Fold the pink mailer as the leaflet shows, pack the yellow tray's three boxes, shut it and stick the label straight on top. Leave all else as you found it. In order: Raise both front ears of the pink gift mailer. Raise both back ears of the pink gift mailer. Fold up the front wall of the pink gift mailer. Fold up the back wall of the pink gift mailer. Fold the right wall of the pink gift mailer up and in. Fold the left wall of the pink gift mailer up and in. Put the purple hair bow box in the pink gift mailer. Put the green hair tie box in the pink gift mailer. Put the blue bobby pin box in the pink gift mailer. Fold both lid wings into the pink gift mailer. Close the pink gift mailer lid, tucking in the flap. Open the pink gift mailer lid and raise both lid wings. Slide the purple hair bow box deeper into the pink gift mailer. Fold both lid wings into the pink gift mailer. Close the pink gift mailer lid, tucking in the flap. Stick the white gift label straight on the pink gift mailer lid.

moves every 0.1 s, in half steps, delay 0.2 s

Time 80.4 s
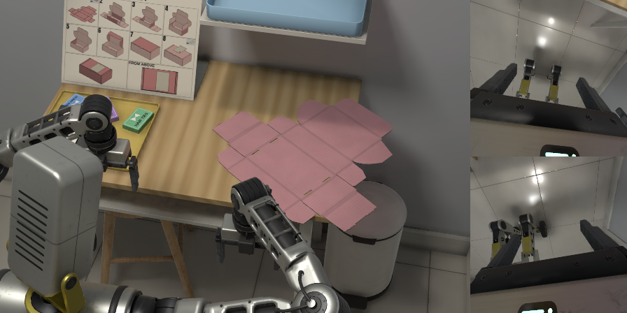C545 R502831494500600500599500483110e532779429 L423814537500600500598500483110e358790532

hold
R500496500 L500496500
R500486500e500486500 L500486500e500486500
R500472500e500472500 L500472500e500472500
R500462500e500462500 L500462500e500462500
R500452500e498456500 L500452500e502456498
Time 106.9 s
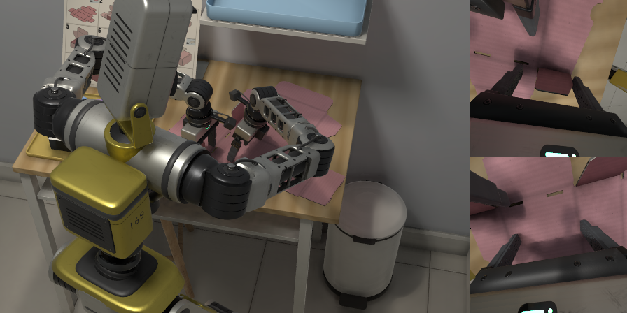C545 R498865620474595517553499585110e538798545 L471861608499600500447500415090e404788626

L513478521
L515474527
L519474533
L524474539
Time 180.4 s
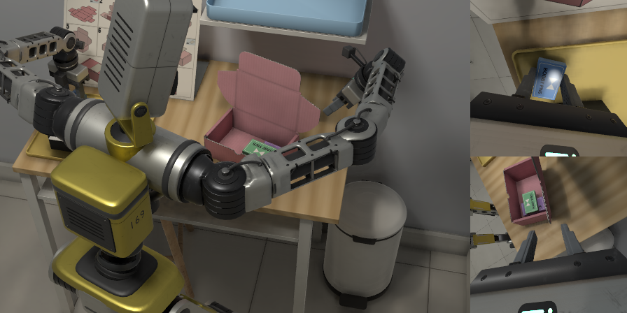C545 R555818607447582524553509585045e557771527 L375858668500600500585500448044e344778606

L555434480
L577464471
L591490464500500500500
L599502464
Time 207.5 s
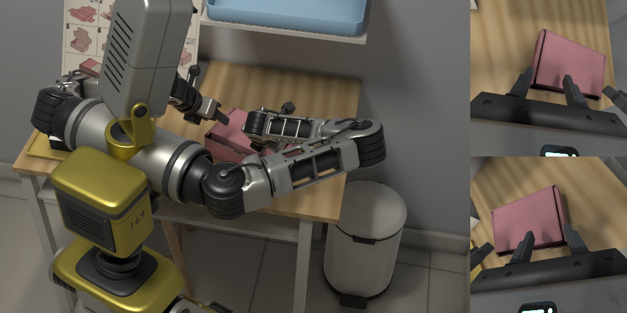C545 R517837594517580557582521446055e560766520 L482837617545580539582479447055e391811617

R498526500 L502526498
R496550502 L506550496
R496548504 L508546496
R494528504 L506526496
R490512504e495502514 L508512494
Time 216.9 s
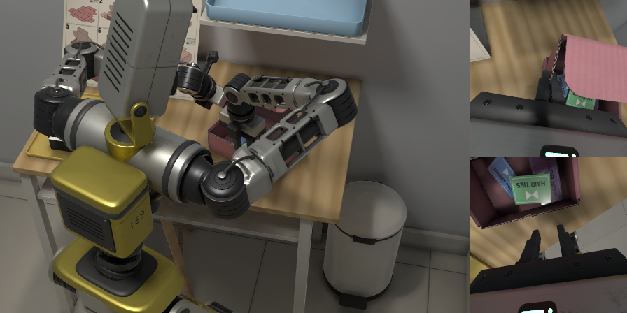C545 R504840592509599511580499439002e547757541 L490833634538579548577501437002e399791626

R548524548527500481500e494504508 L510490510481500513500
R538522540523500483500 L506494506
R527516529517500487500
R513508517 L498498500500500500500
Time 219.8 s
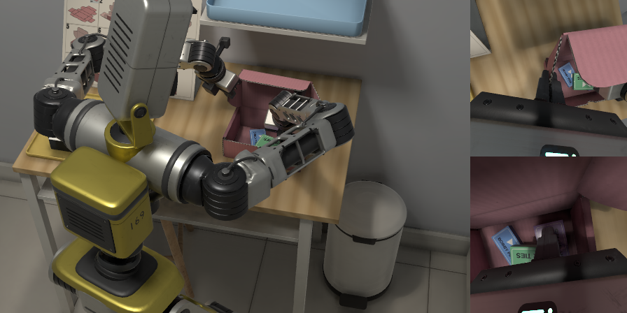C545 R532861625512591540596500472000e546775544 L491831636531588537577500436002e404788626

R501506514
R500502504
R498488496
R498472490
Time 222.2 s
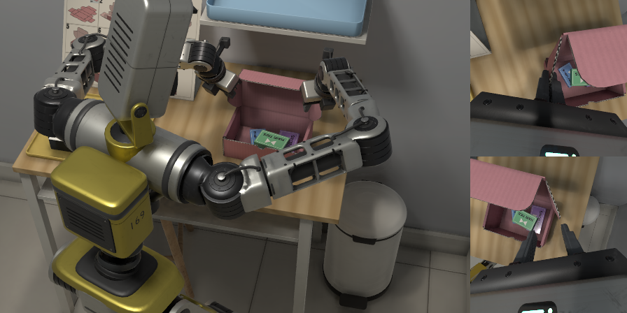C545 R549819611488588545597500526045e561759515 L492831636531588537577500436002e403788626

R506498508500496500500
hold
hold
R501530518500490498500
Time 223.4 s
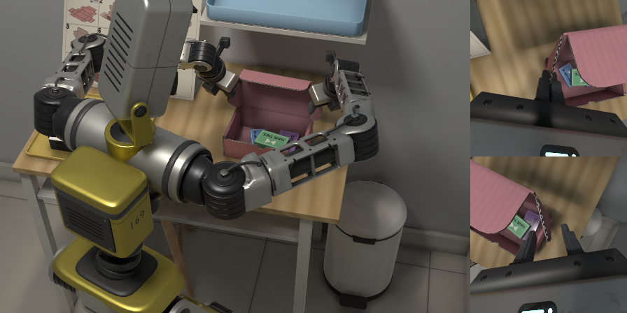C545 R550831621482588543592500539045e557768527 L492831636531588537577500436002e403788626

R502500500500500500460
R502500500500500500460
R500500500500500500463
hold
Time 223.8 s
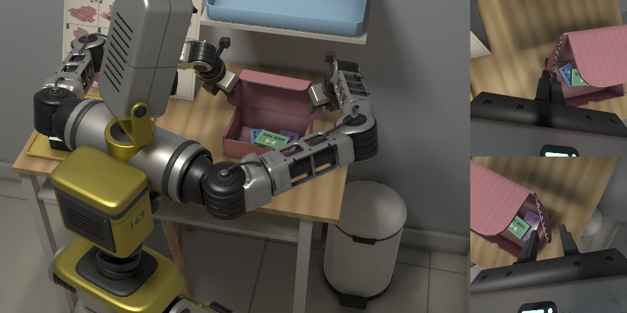C545 R550831621482588543592500539006e557768527 L492831636531588537577500436002e403788626

hold
hold
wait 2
R494502496502514500500 L502504496500492500500
R488504491506530498500 L502506492504484500500
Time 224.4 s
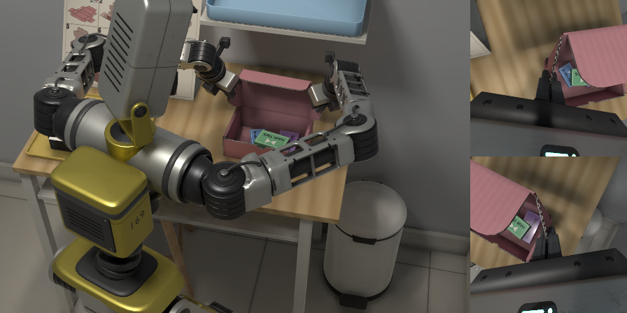C545 R550831621482588543592500540002e558768527 L492831636531588537577500436002e403788626

R481504487508536498500 L500506490506482498500
R479506485508534500500 L498506492506484498500
R479504487508528500500 L498506496504488498500
R484504491506522500500e498478496 L498506496504490498500
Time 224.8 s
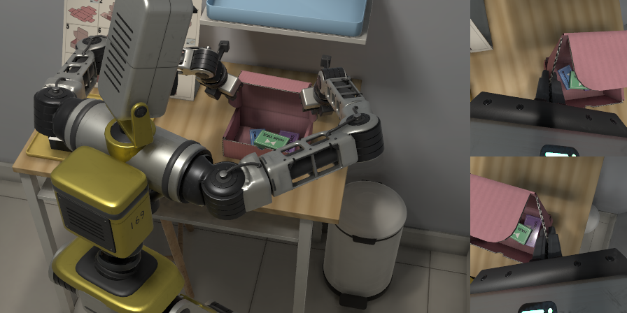C545 R546831618495586551599497516002e559763522 L492832635528585545584501446002e406790626

R486504493506520502500 L496504496502492498500
R486504493504520502500 L496504496502492498500e504498500
R486504491506520500500 L496504496504492498500
R486506491506520500500 L496504496504492498500
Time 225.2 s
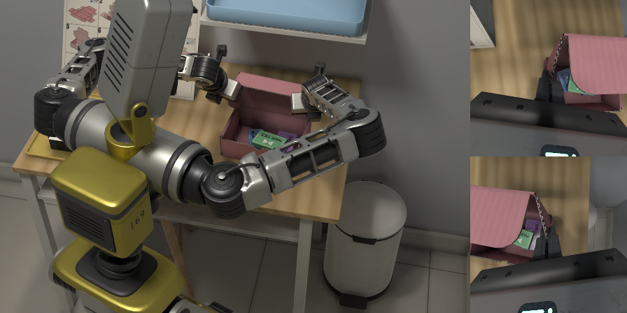C545 R543832616503583556600496500002e559759521 L491832634527582550587502451002e407790625

R486506491506520502500 L496504496504494498500
R486506491504520502500 L496504496504494496500
R486506491506522502500 L496504496504492496500
R486506491506522502500 L496504496504492496500
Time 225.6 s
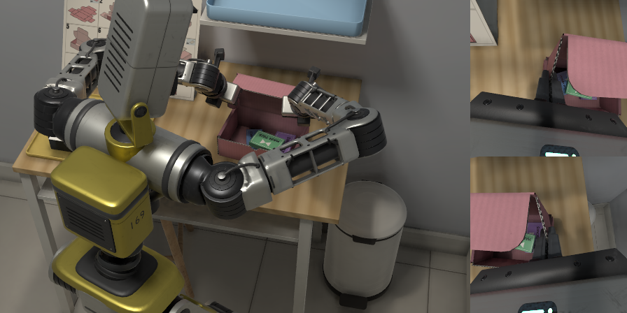C545 R540833615512580559599496485002e559760521 L491833633526579555589502455002e407791625

R486506491506520502500 L496504496504494496500
R484506493506520502500 L496504496504494496500
R484506493506522502500 L496504496506492496500
R486506493508522502500 L496504496506492494500
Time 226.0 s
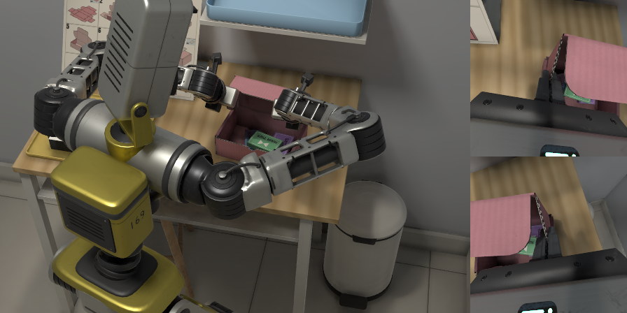C545 R537833613520576561596497472002e559762522 L490834632527576559591501458002e408792625

R486508493508520502500e493510518 L496504498506494494500
R486508493508518500500e493512518 L494504498508494494500
R483516487516514495500e497528512 L490510494516498491500
R483522479526510489500 L486516491527502487500
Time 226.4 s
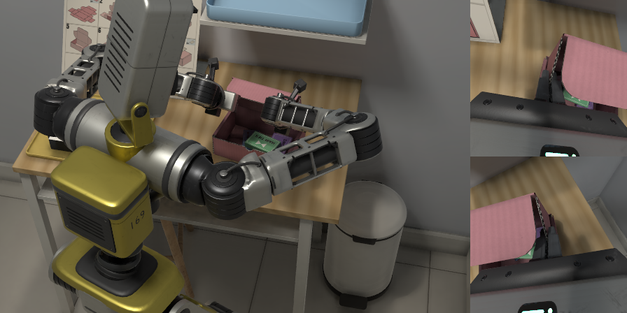C545 R533834612530571563590500456002e558766525 L489835631527572564593499463002e408795624

R483526477531508485500 L483520489531504483500
R485528481531506485500 L483520489533504483500
R493526484527500481500 L486520491533508487500
R499524484521492479500e496538500 L488518495530512493500e490512498
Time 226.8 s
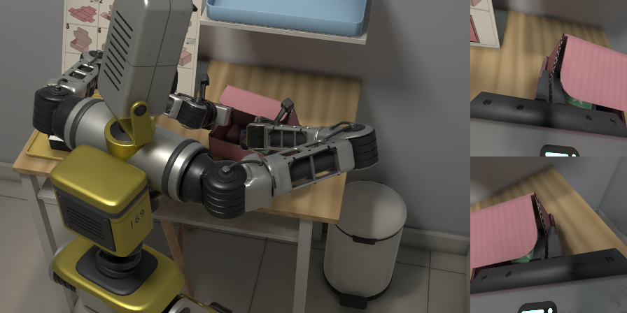C545 R529839608540552576588503452002e558778526 L486839629536552577591498459002e405800622

R501518488511494485500 L492510496518508495500
L498502498506502498500
L500498500
hold
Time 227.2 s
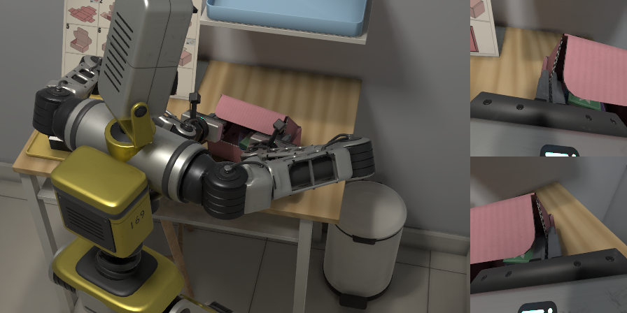C545 R528841606541538583590499456002e557783526 L484842628542539582589501454002e404802622

R502504500498502500520
hold
hold
hold
R500498494
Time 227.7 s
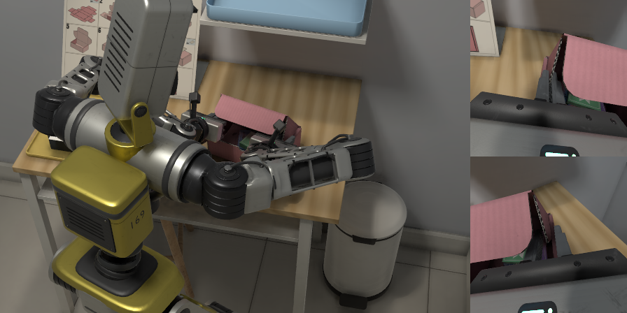C545 R528842605541539582590499456022e557783526 L484842628542540582589501454002e404802622

R489486470
R482476445498498500500
R493478438492490498500e524486443
R514484445484482497500e530482411
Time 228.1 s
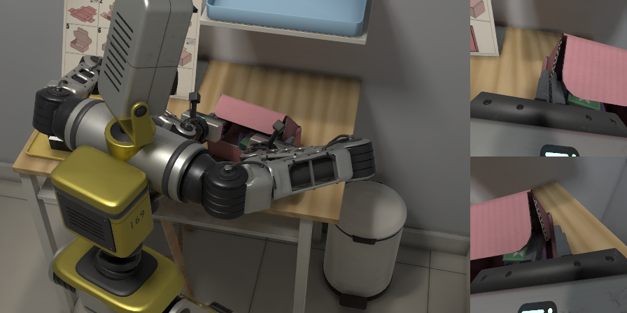C545 R527840601541539582590499456022e559782522 L484842628542540582589501454002e404802622

R526488461478476495500e528476399
R531488475476472493533e518468407
R523480487476472495500
R514468495476472495500e504450450 Le500500500
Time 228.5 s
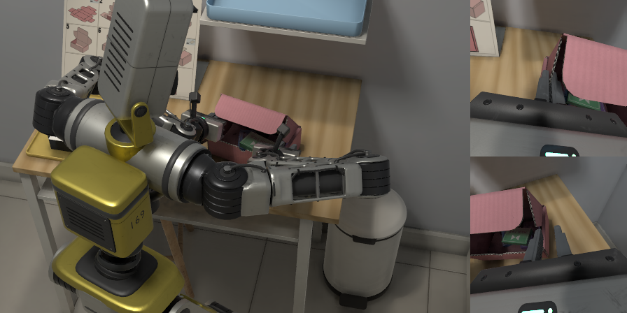C545 R530837590531549581595491469022e564777503 L484842628542539582589501454002e404802622

R504460504474472495500e501452468
R498458510474472495500
R497458512474470495500e494448500
R494460510474470495500e494450502
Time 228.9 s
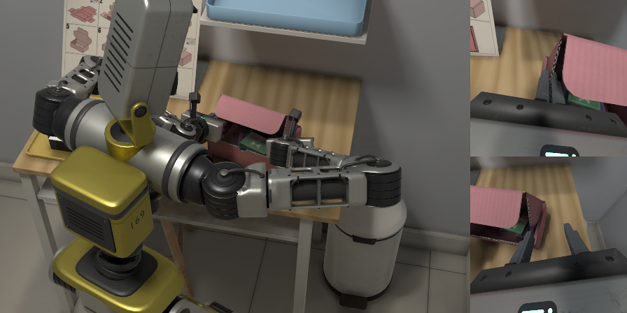C545 R533829590517563576598483492055e565766496 L484842628542539582589501454002e404801622

R491460512476472495500
R489464517474472493500e489450528
R483470521474472493500e488462541
R475476525474470495500e486468551
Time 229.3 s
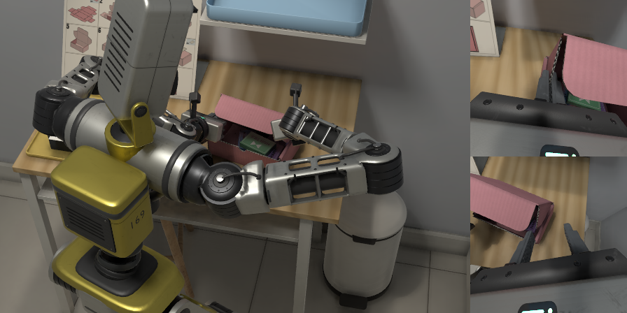C545 R531820593504576565596480517055e563755499 L484842628542539582589501454002e404802622

R469486527474470495500
R465494528474472495500
R463498528474472495500
R463500528476472495500
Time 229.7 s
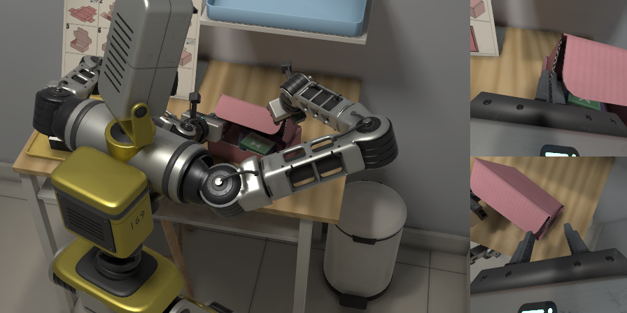C545 R526816598496587549589481542055e559749511 L484842628542539582589501454002e404802622

R465502528476472493500
R465502526474470493500
R465502528474470495500
R465500528476472495500
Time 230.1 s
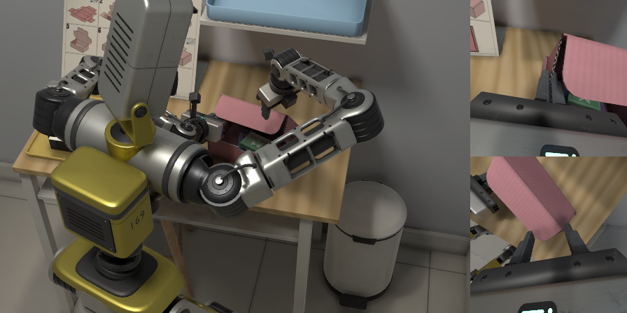C545 R518816604492595530577487562055e553748527 L484842628542540582589501454002e404802622

R467500527476472495500e453500568
R467500527476472495500
R469506525476472493500
R473514523476472493500
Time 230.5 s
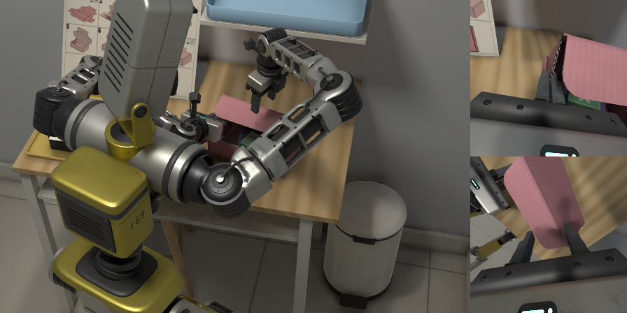C545 R511816610491599509561498579055e542749542 L484842628542540582589501454002e404802622

R483530515482480495500
R492542504490488498500
R498532500
hold
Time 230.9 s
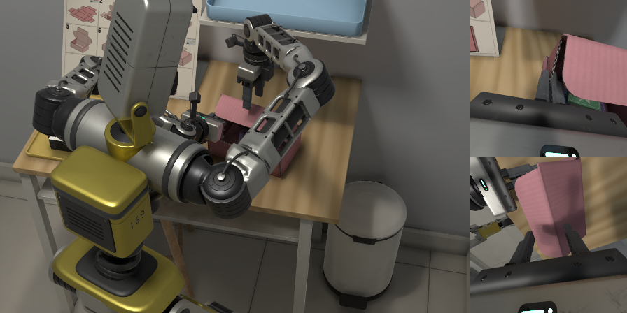C545 R506819614495600493547509588055e534753552 L484842628542540582589501454002e404802622

R500500500500500498500
hold
hold
R502516504
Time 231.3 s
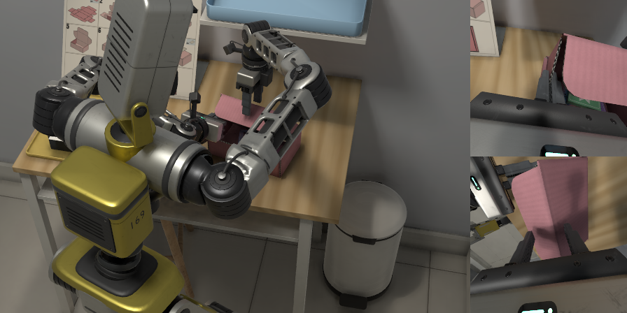C545 R505823614496599491545510589055e533755553 L484842628542539582589501454002e404802622

R504528506500500500503
R504530510496500502500
R505522512496500504488
R504514508504500500500e498500502
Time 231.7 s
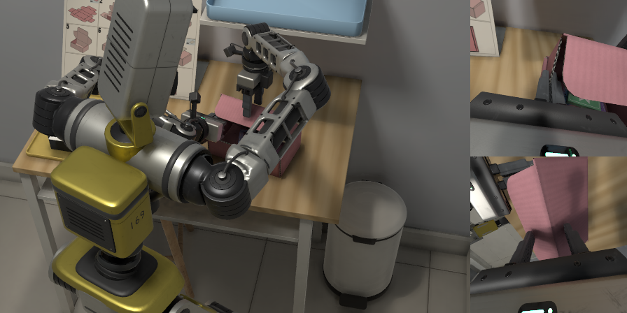C545 R506827615496599490545511589058e532759554 L484842628542540582589501454002e404802622

R502508504512500493500 L500500500502502498514
R500504500510500494500 L500498500502500500511
L502498500500500500500
hold
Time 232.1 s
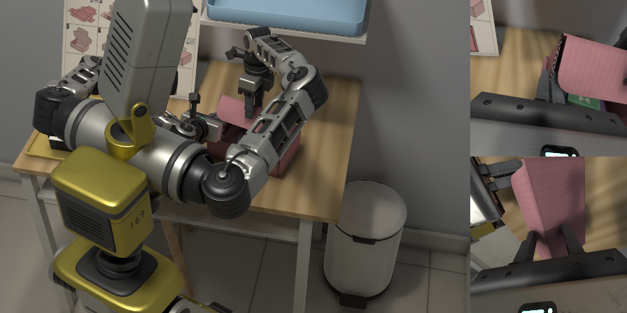C545 R507829616497600494545507589047e533758554 L484842628542539582589501454016e403802622

L500500498
L494508494
R502504500502500500490 L485512485
R504508504514500493500 L479502471
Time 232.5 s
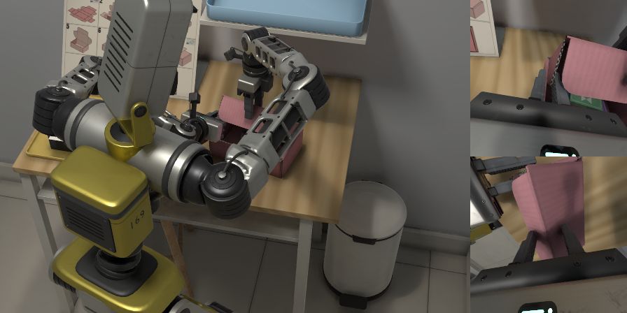C545 R506829617498600495545506589047e533758554 L484842628543539582588501453013e403802622

R506508506525500485490 L474486459e502504498
R506506506529500483493 L472478455e504500500
R506506508529502485490 L470478461
R504504510529502485492 L463482482
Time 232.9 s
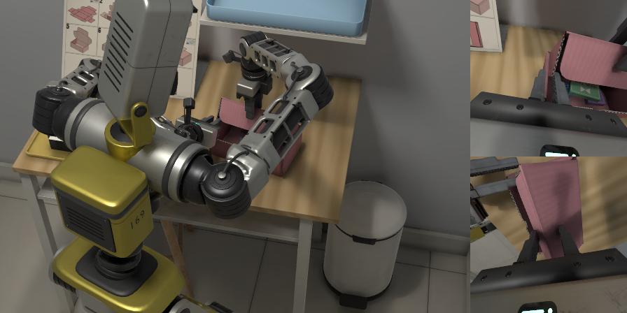C545 R507831617504600507545492589031e535754551 L480841620543539582588501453013e403803621

R504504508527500487500 L454486504
R502506502522500489497 L451490518
R498510496520500489500e494480496 L455492522e448478508
R496518490523500487500e492482500 L463492520e458478508
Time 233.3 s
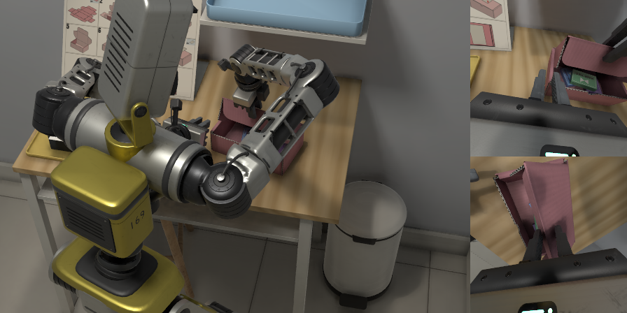C545 R508831619514595528543468584022e537750548 L471837618543539582588501453013e395802622

R493524484527500485500e498500502 L473494515
R493528482529500483500e506520504 L486498509
R493528484531500483500e504532510 L496498502
R493528488531500483503e499534514
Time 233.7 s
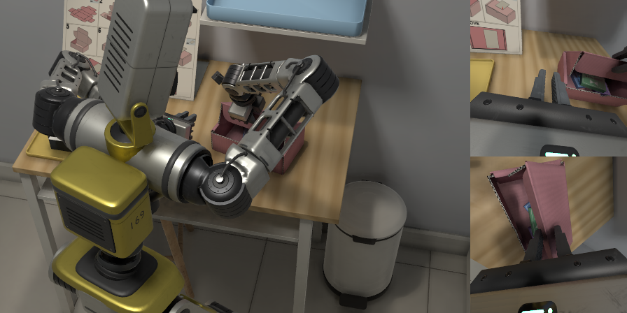C545 R507835616524586545539449577022e536749549 L463836621542539582588501453013e388798623

R496526492529500485500
R496524494525500487496e501548514
R498520496520500489500e510554506
R498512498512500495500
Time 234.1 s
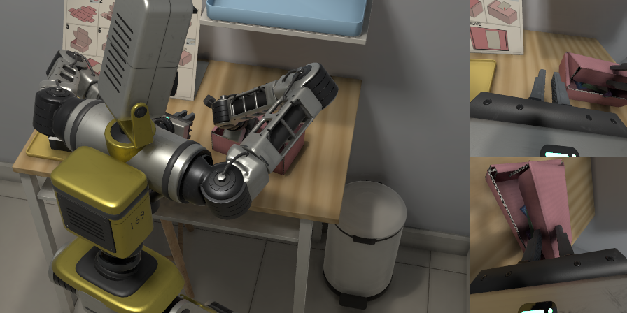C545 R506840614532572562532431564026e536755551 L463836621543539582588501453013e388798623

hold
hold
hold
hold
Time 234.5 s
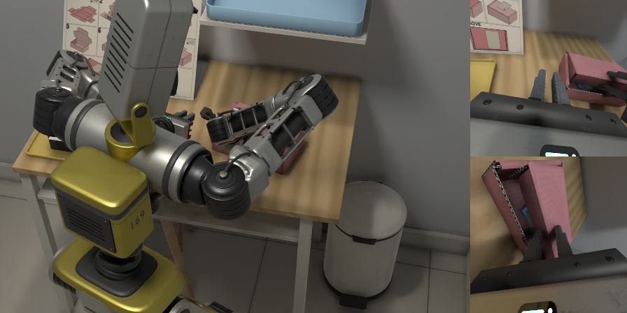C545 R505843613535564568529423557024e537763552 L463836621542539582588501453013e388798623

hold
R504504498486500507508 L474504495512506509519
R506506496473500513515 L446506490523512517500
R502504494467500515500 L433508489527514521500e441502487
R496502492467500517507 L435508489529514521500e427512479
R496500490467500517500 L435508487529516521500e419512469
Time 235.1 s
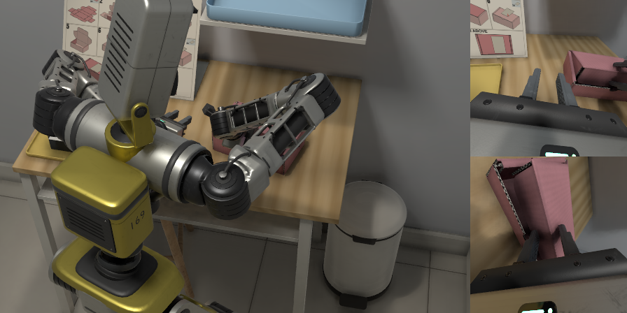C545 R506844613531574559534433566039e538759550 L456836620544534583585514449032e380798622

R496500490467500517507 L433508489529516521500e414502466
R494500490467500519500 L435508489529514521500e414498460
R494500490467500517508 L435508487529514521500e416490456
R491506486469500517500 L435506487529514521500e420482453
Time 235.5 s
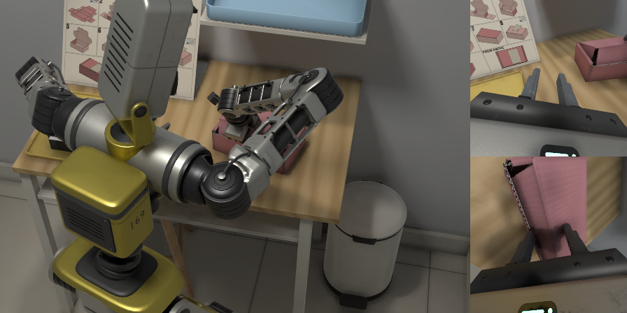C545 R505844611522588541540453579054e539756549 L443838617549525584576535446032e367799617

R491510486473500515508 L435508487529516521500e426474453
R491518484478500511500 L435508487529516521500e434468455
R491522486484498509500 L435508487529514521500e444464460
R496524490488500507500 L437508487529514521500e452462466
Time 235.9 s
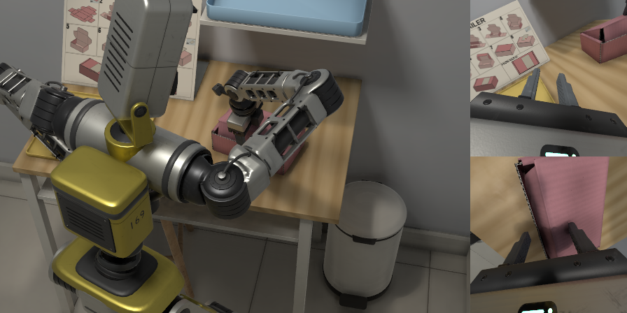C545 R504845608509598518545480587070e539758549 L427840614556514582560561449032e346793604

R498522494 L437508487529516521500
R500520496496500500500 L435508487529516521500
R500518498 L435508487529514521500
R500512500 L437510487529514521500
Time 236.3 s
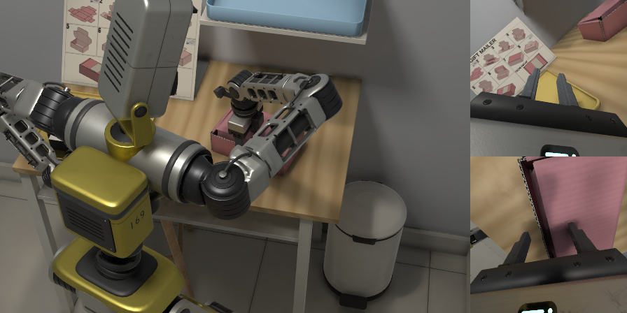C545 R502849607506599512545487588070e539762550 L413842611563507577543580458032e337785597

R500506500 L437510485527514521500
L435510487527514521500
L435510487529514521500
L435510485529514521500
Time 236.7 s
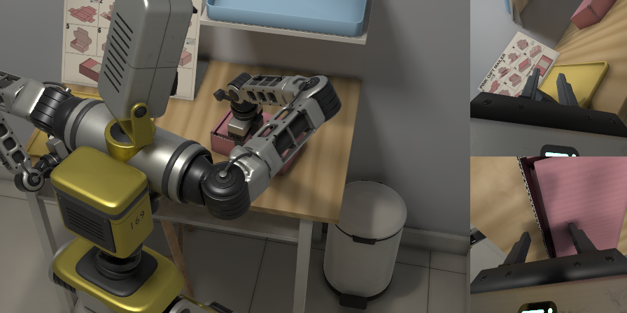C545 R503850607506599511545487589070e539762550 L399844607571502571525593472032e334780594

L437510487529514521500
L439510487527514521500
L445510488523512519500
L468506491515508511500
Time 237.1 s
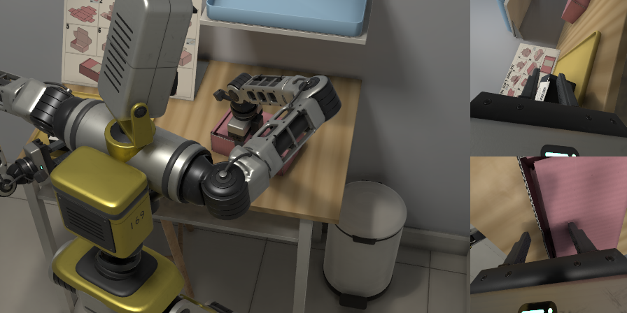C545 R503850607506599511545487589070e539762550 L385846604578499562507599492032e333778593

L490502498
hold
hold
hold
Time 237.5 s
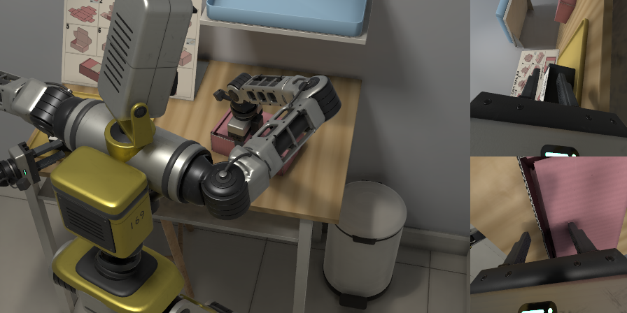C545 R503850607506599511545487589070e539762550 L379847602581500558500600500032e333778593

hold
hold
L502500502
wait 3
R500486500e500488498 L505500520
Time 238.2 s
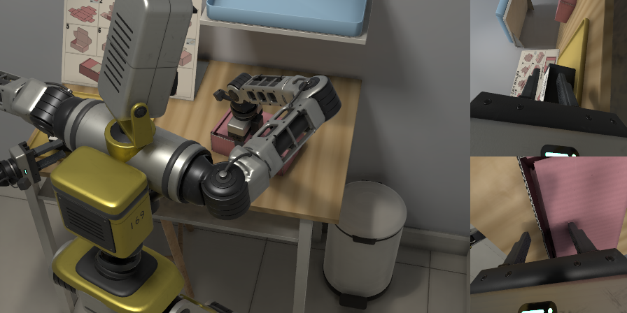C545 R503850607506599511545487589070e539762550 L380847602581500558500600500032e333778593

R500470500e502478494 L508500540
R502472500e502480494 L506500544
L506500536
L505500522
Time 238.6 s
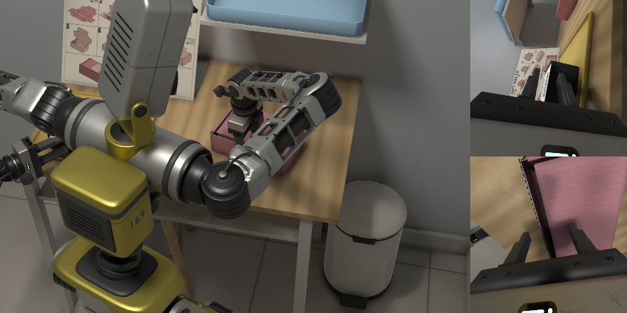C545 R502847607506599511545488589070e539760550 L381847608581500558500600500032e333777593

R500500502
hold
L500500500500500500468
hold
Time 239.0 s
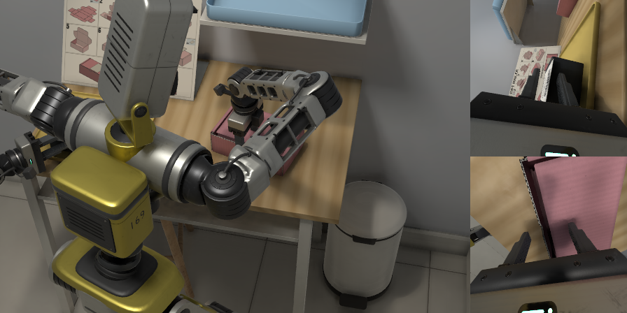C545 R503846607506599511545488589070e539759550 L381847612581500558500600500032e333776592

hold
hold
R502498502500500500460 L500496500
R515484515498500502460 L500474500
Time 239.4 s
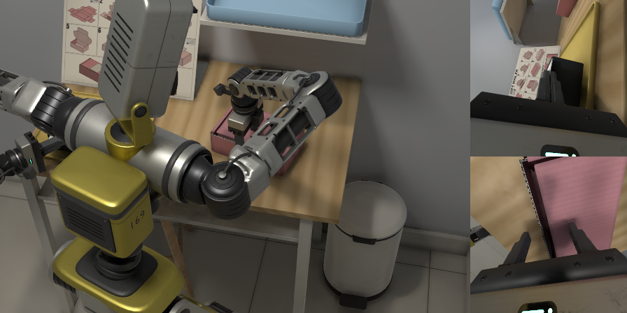C545 R503846607506599511545488589070e539759550 L381847612581500558500600500000e333776592

R529468529496500502460e502498498 L502448500e491446484
R542456540494500504463e498498502 L520428501
R548450548492500504500 L544426504
R550450550492500504500 L577450513500504500500
